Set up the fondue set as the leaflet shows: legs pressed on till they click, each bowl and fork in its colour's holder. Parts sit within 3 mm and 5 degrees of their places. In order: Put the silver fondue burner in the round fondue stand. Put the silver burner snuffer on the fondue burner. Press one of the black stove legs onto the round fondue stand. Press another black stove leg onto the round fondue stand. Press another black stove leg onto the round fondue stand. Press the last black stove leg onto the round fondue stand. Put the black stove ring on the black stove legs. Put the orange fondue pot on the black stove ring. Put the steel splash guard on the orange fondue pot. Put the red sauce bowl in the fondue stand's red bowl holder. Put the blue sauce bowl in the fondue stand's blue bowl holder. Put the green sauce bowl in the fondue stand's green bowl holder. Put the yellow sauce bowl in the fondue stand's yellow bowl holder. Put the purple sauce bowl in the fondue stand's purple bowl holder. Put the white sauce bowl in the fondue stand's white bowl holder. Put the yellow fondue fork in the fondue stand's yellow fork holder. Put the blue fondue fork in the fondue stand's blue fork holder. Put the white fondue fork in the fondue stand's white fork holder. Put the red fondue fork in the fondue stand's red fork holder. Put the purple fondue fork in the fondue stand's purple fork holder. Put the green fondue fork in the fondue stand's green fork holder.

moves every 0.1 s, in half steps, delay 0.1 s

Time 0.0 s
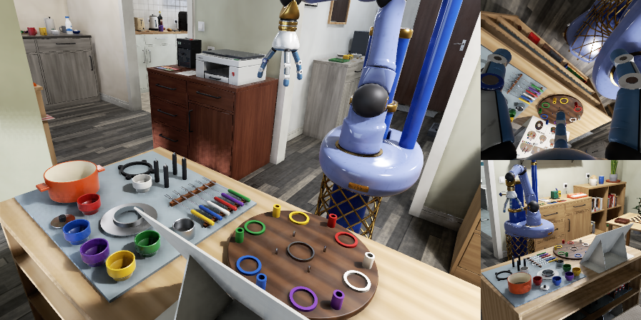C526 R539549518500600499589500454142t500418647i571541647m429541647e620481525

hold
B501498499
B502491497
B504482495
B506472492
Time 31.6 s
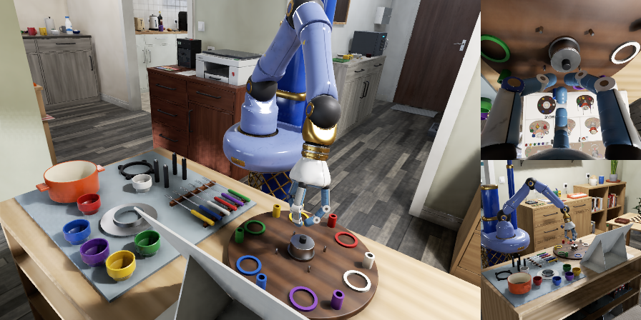C526 R539604394489595471544478413016t500483644i514507643m487508643e543498477

R411476565509506496500i505504503m494503503
R409488567509508496500t500497502
R410496569509508496500m498501501
R408498569509508496500
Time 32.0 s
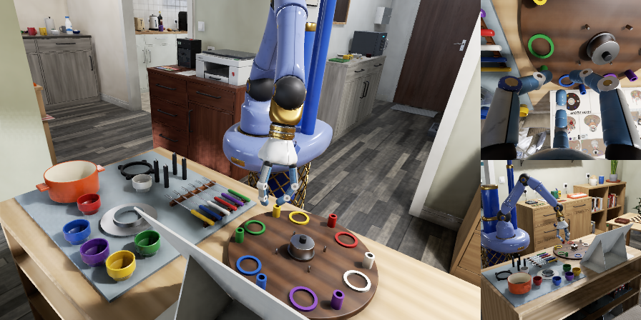C526 R518599410491597477538483409030t500477647i520511646m480512646e530488487

R406500570509508496500m499500500
R408500569509506496500
R409500567509506496500i501500500e466488525
R407500567509508496500e470490522
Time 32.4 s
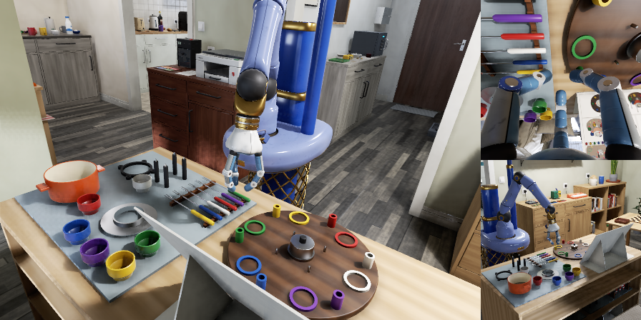C526 R499600424493598483533487407031t500476647i520512646m480512646e521485493

R407500567509508496500
R408500569509508496500
R409500567509506496500
R410500569509506496500
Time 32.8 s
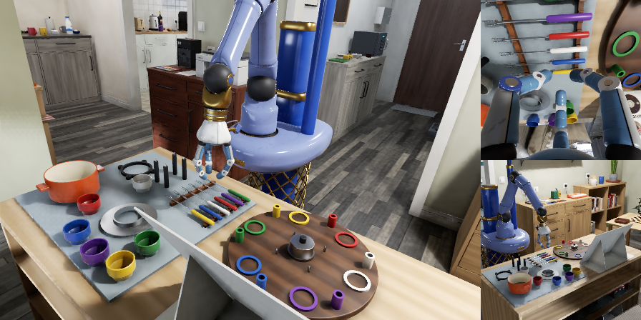C526 R483600437495599489529491405031t500476647i521511646m480512646e515484496

R407500567507508496500
R407500567507508496500
R407500567509508496500
R409500567509506496500
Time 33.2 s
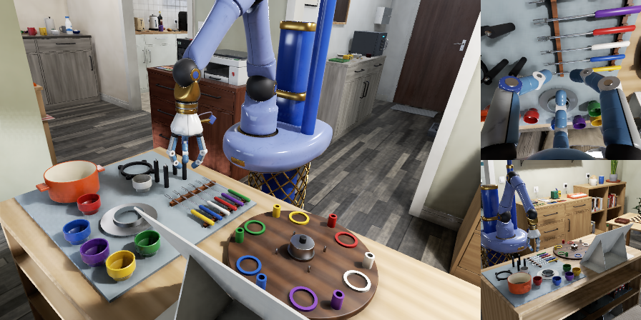C526 R463600451498600494524495403031t500476647i521512646m480512646e508484499

R416502561507506496500
R436510547506506499500
R459518531506504499500
R480514514e491508485
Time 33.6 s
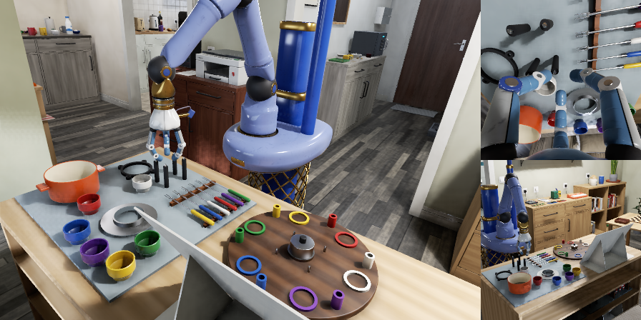C526 R447602463501600499519499402031t500476647i521512646m480512646e498487498

hold
hold
hold
R502526500
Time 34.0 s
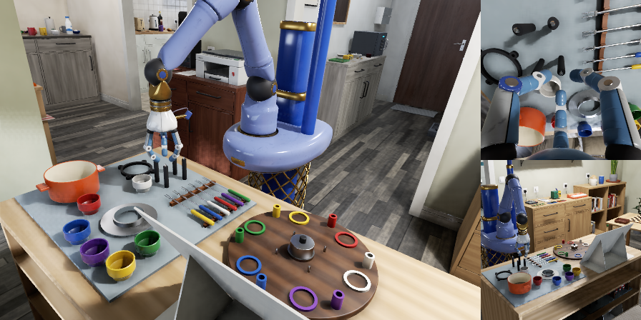C526 R447602464501600500519500402031t500476647i521512646m480512646e498487497

R502548500500500502500
R502548500
R502532500t500503500i498499500m502499500
R500520502498500500500t500505500i496498500m504498500
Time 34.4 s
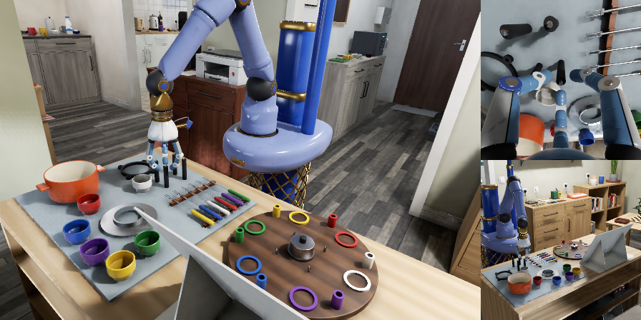C526 R447610464500600500519500402031t500476647i521512646m480512646e496490493

R500514502i496498500
R500506500t500503499i496498499m503498499
Rt500508497i491495496m509495496
Rt500501500i499500500m501499500
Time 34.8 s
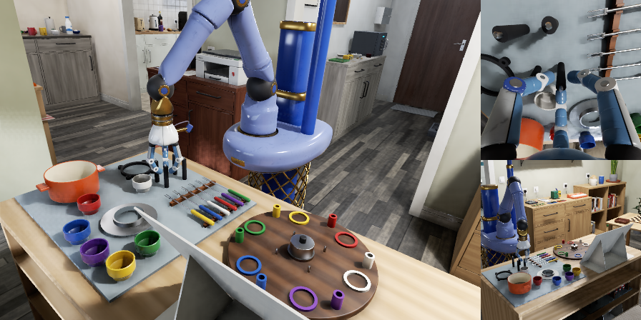C526 R447613464500600500519500402022t500481646i516509646m483510646e494491492

Rt500503501i498499501m502499501
Rt500502501i499500502m500500502
R500498500m502499501
R500492500t500508496i490494495m510494495
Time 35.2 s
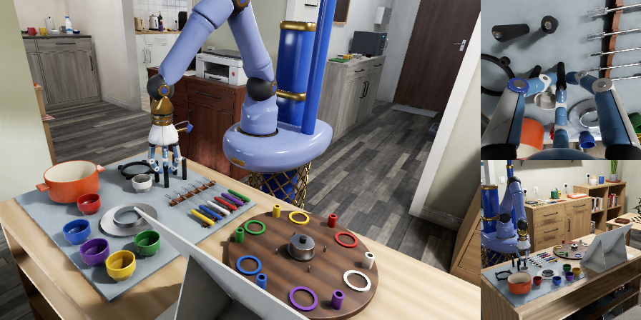C526 R447613464500600500519500402015t500486647i513508647m486508646e494491492

R500484500t500515492i481489488m519489488
R500478500t500515492i481489488m519489488
R500472500t500512494i485491491m515491491
R500466500t500510495i487492492m513492492
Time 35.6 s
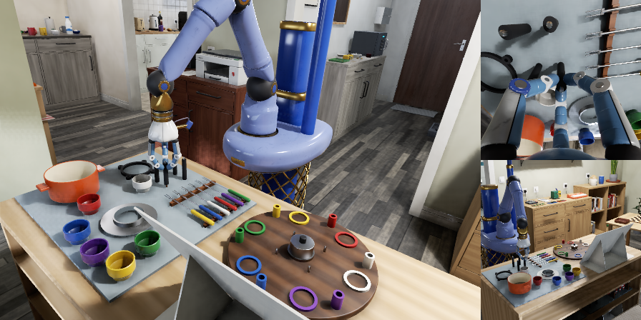C526 R447609464500600500519500402009t500488645i511507646m489507645e495490494

R500472500t500509496i488493493m512493493
R500486500t500508496i489494494m511494494
Ri490494494
Ri490495495m510495495
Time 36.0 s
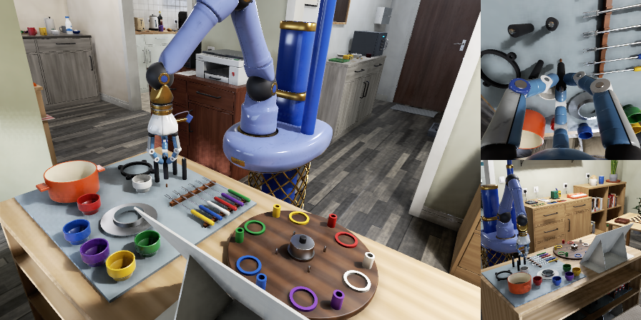C526 R447605464500600500519500402010t500488646i511506646m488506646e497488496

Rt500507497i491495495m509495495
R505488497
R516468489
R538460476i492495496m508495496
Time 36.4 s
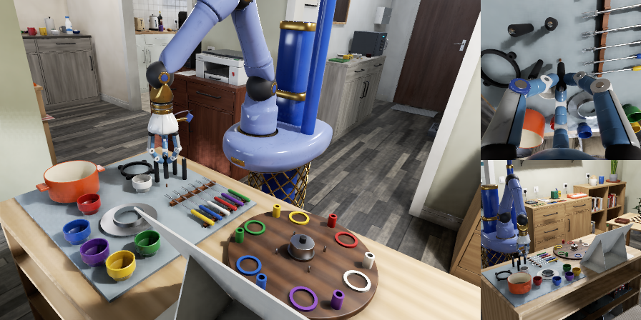C526 R448603463500600500519500402010t500488646i511507646m488507646e498487496

R565466459t500506497i492496496
R583478447m507496496
R590490441i493496496
R592496441500500500500
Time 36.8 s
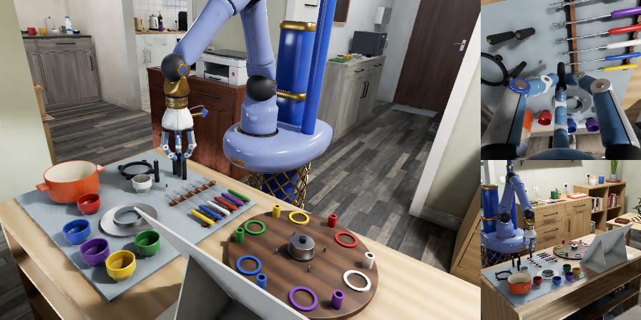C526 R464597453499600500519500402011t500488646i512507646m488507646e507484499

R594500441
R594500441
R592500441
R592500441
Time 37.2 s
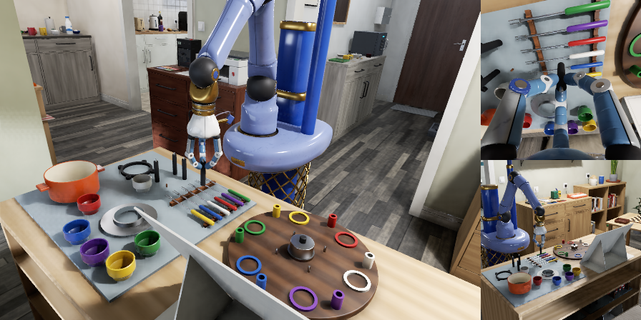C526 R483597440499600500519500402011t500488646i512507646m488507646e514484496

R595500443e536508477
R594500441
R594500441
R592500441
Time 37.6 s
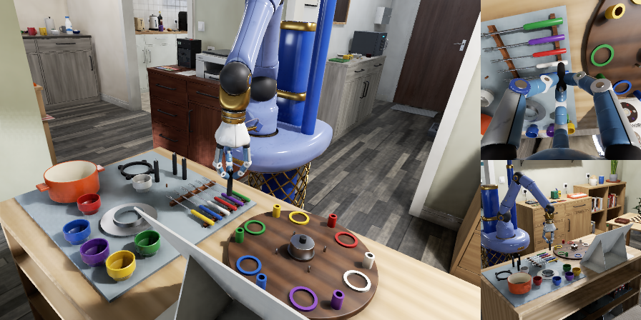C526 R501597429499600500519500402011t500488646i512507646m488507646e520485492

R592500441
R592500441
R594502441
R594500441
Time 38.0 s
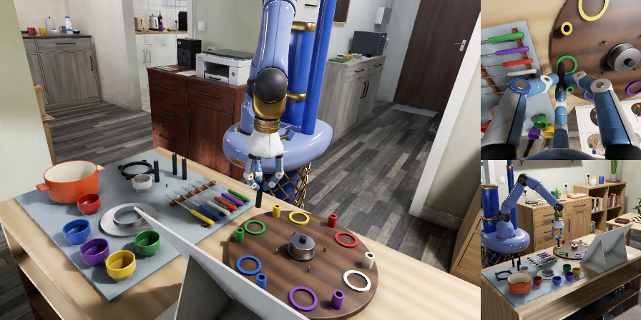C526 R520597417499600500519500402011t500488646i512507646m488507646e526489485

R594500441
R592500441
R592502441
R590504441498500498500e546544462
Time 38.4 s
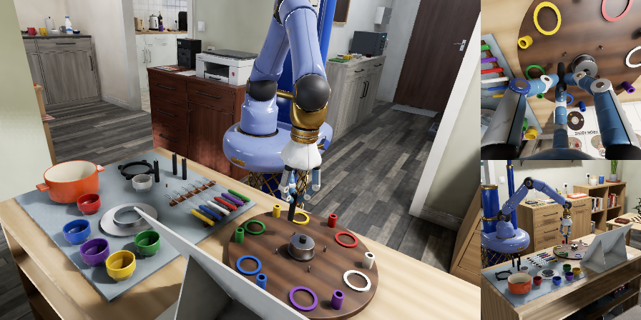C526 R540597404499600500519500402011t500488646i512507646m488507646e534496477

R589506444
R572518453
R543534471
R518536488
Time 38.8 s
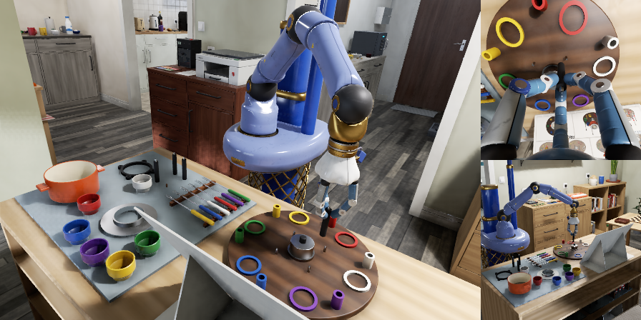C526 R557601394500600500519500402011t500488646i512507646m488507646e544508467

R505518497
hold
hold
R498500500
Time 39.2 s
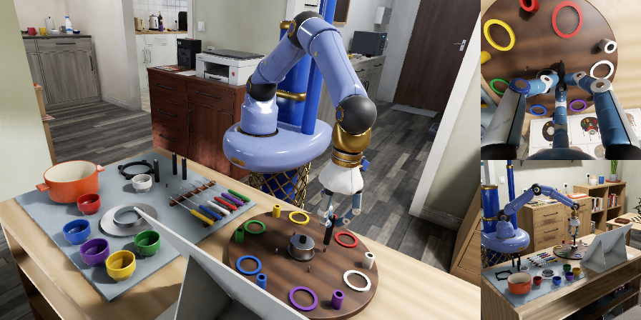C526 R558604393500600499519499402011t500488646i512507646m488507646e544509467

hold
hold
hold
R500500500
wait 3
R500508500
R500516500498500500500
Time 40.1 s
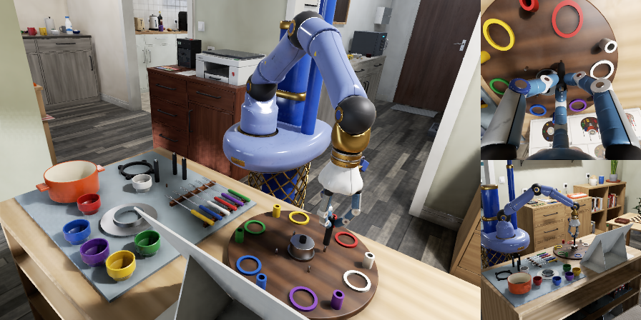C526 R558604393500600499519499402011t500488646i512507646m488507646e544509467

R498518500
R498516502
R500516502
R500516500
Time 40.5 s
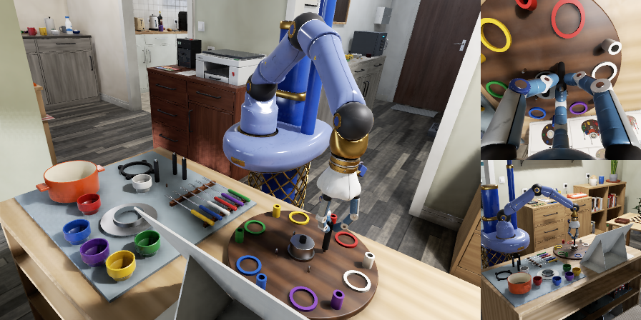C526 R558608393500600498519499402011t500488646i512507646m488507646e545511466

R500516500
R500514500
R500510502
Rt500507497i492495496m508496496
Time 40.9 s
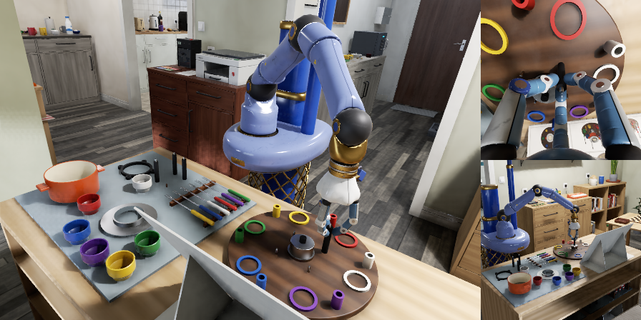C526 R558610393500600498519498402010t500488646i512507646m488507645e545511465

Rt500508496i491494495m509495495
Ri490494495m510494495
R500504500
R500500500t500508496
R498496500i489493494
R498494500m511494495
hold
R500496500
Ri490494494m509494494
Rt500506497i493496496m507496496
Rt500502499i497499499m502499499
R498498500t500499500i501500500m500501500
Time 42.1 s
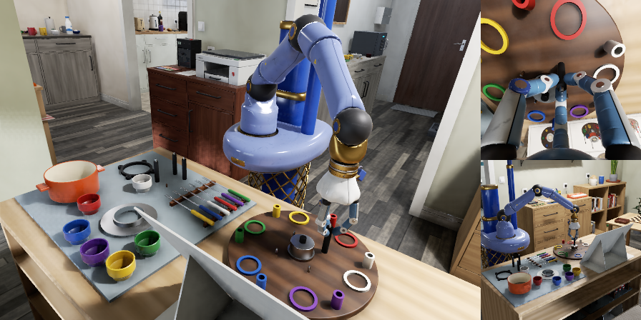C526 R558610393500600498519499402012t500487646i512507646m488507646e545511465

Rt500499500i501501500m499501500
Rt500498500i502501500m499501500
Rt500498500m498501500
Rt500494500i504503500m495503500
Rt500494500i504503500
Rm496502500
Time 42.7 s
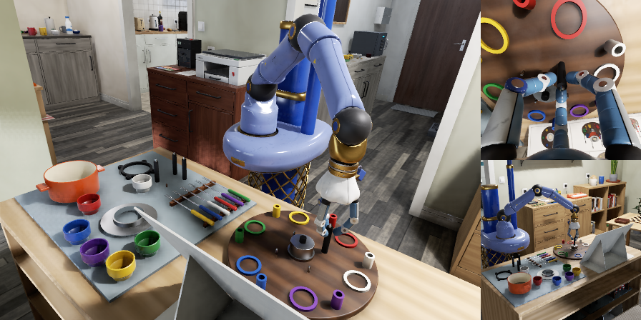C526 R558610393500600498519498402020t500483646i516509646m485509646e545511465

Rt500497500i502501500
hold
hold
Rm499500500
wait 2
R500474500
R495450505t500498500i502501500m498501500
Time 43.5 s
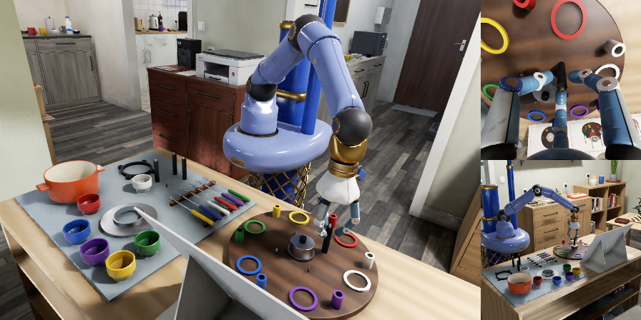C526 R558610393500600499519499402027t500478646i518511646m481511646e544511466

R471448526
R443462550
R425478566
R418492571502502500500
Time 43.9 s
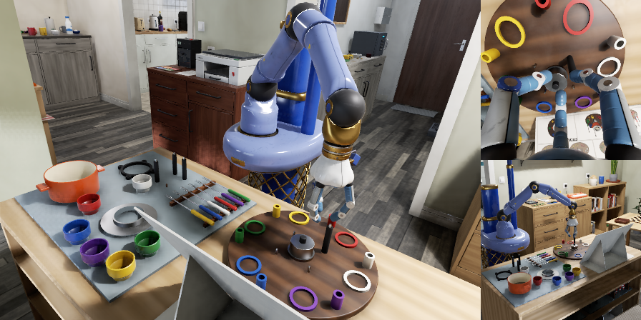C526 R552601398500600498519498402031t500477646i520512646m480512646e541503471

R415498574
R413498574
R413498574
R413500574
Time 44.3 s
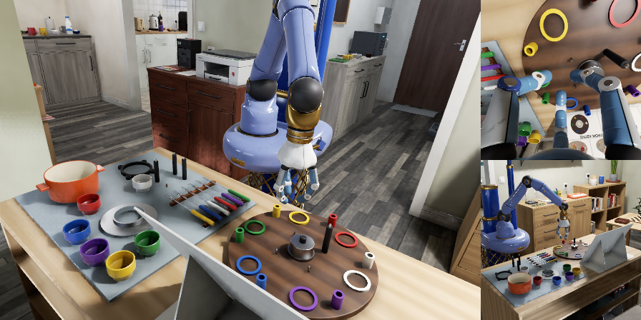C526 R535600413501600498518498402031t500477646i520512646m480512646e532492481

R413498574e474472542
R415498574502502502500
R415498574
R415500574
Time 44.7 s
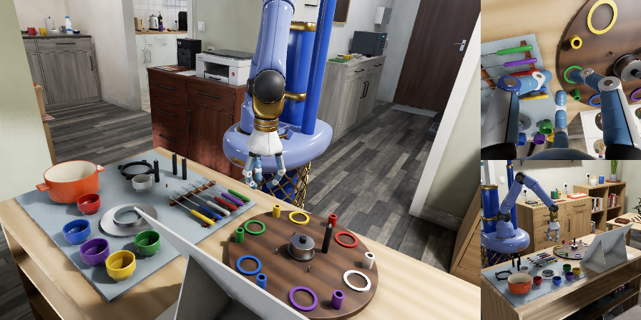C526 R517600429501600498518498402031t500477646i520512646m480512646e526486491

R412500572
R415500574
R417498574
R415498574504502501500
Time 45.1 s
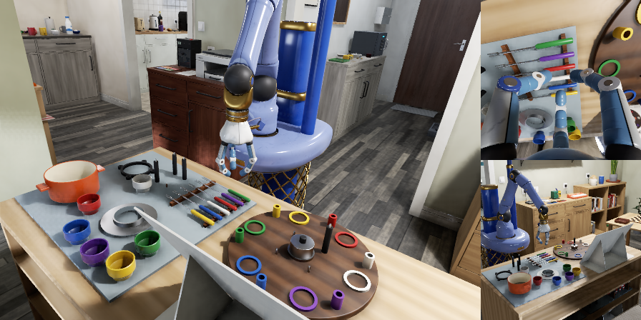C526 R497600446500600498518498402031t500477646i520512646m480512646e518481502

R414498572
R414500572
R414500572
R414500572
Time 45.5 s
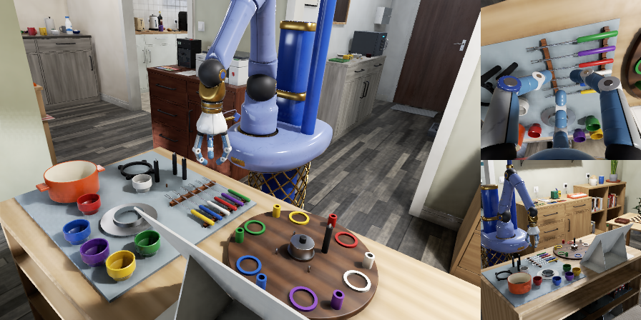C526 R479600461500600500517499401031t500477646i520512646m480512646e513480507

R416500572502502500500
R422502568
R441510550
R463516532
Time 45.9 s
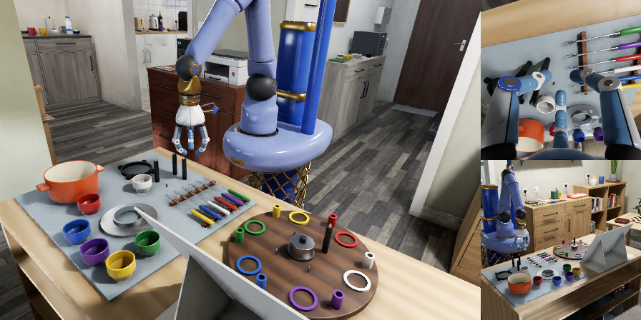C526 R464600474501600500516500401031t500477646i520512646m480512646e509480509

R482512514
hold
hold
hold
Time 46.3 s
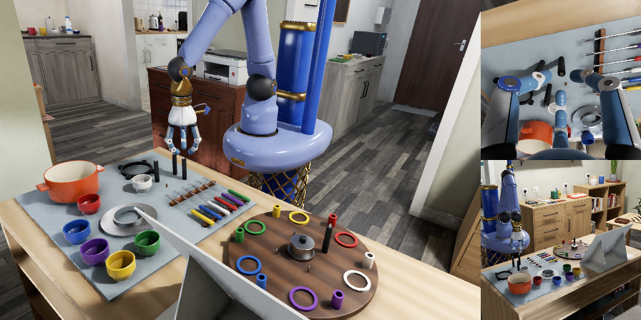C526 R459602479501600500516500401031t500477646i520512646m479512646e506481508

hold
hold
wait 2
R502526498
R499550496e480518461
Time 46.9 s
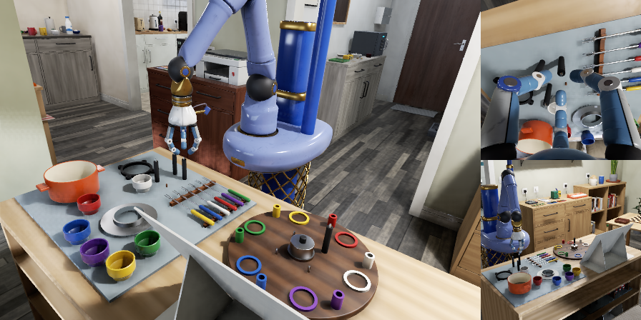C526 R459603478500600500516500401031t500477646i520512646m479512646e506481508

R499550496e480518463
R500532500498500500500t500501500i498499500m502499500e486512478
R502518502t500503500i496498500m504498500
R500514500
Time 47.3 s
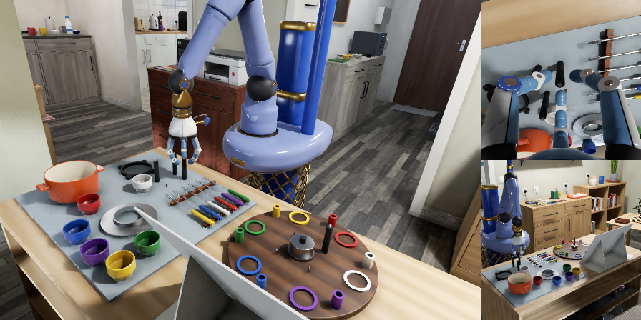C526 R459612478500600500516500401029t500477646i519511646m481511646e502484501

Rt500503500i497498500m503498500
Rt500501500i498498499m502499499
Rt500506498i491495496m509495496
Rt500503500i497498500m503498500
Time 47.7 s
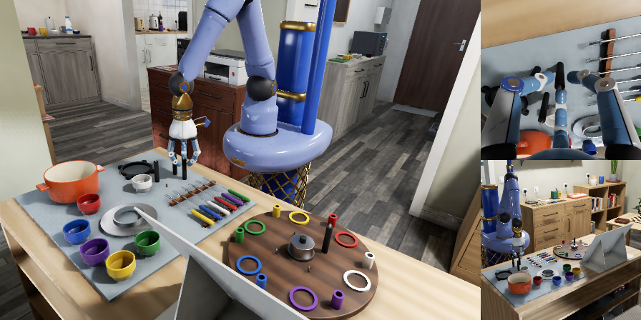C526 R459613478500600500516500401022t500480646i516509646m484509646e501485500

Rt500503501i498499501
Rt500501501i500500502m500500502
Rt500503501
R500498500t500504498i494496497m506497497
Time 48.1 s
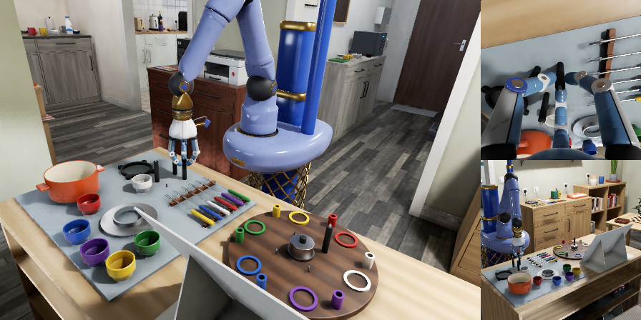C526 R459613478500600500516500401015t500484646i513507646m487508646e501485500

R500492500t500513494i484490490m516491490
R500484500t500518490i477487484m522487485
R500478500t500515492i481489487m518489488
R500472500t500513493i483491489m516490490
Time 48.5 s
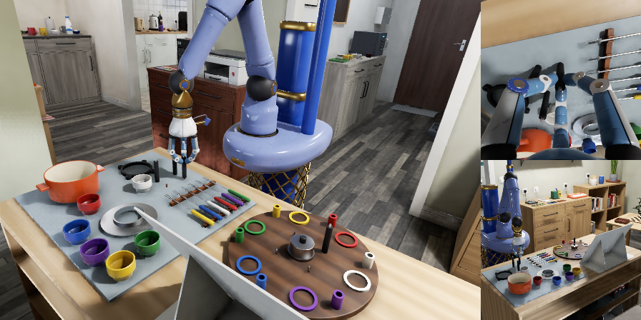C526 R459611478500600500516500401009t500486645i510506645m490506645e502484501

R500466500t500512493i484491490m515491491
R500472500t500511494i485492491m514492492
R500486500i486492491m513492492
Ri486492492
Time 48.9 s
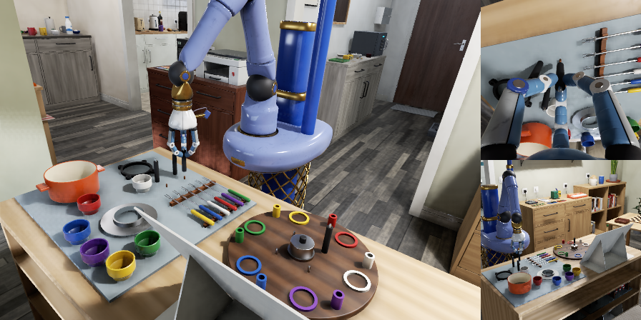C526 R459605478500600499516499401009t500486645i510506645m489506645e505482505

Rt500511495
hold
R503486495
R510464488m512492493
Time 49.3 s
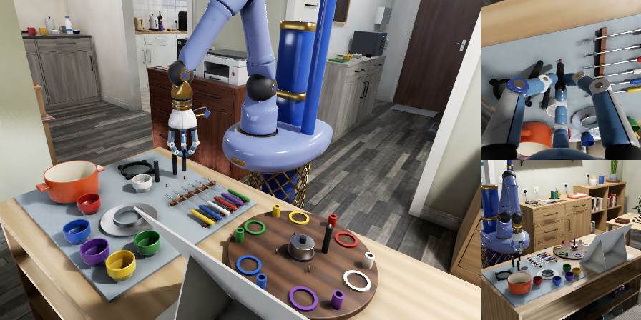C526 R459605478500600500516500401010t500486646i510506645m489506645e505482505

R527450470t500510495i487492492
R546452444
R561464425i488493493m511493494
R569478417
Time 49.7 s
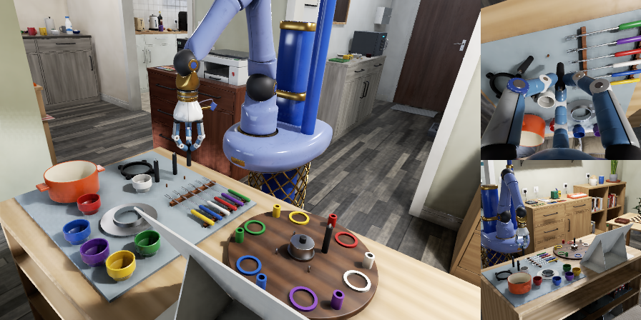C526 R468595467500600500516500401010t500486646i510506645m489506645e512479510

R572488412500500500500t500509495
R574496412i489493493
R574500412
R575500414
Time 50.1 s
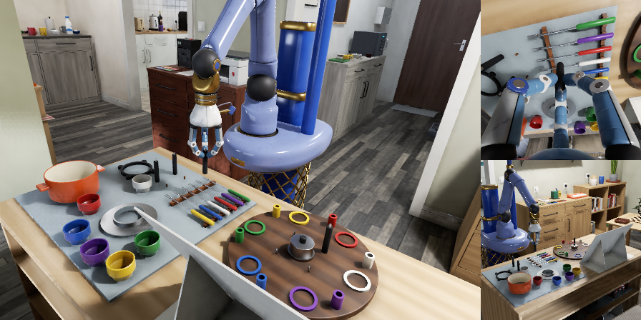C526 R481593451500600500516501401010t500486646i510506645m489506645e515480506

R574500412
R574502412t500510495i487493493m511492493
R574502412
R572500412e528524448
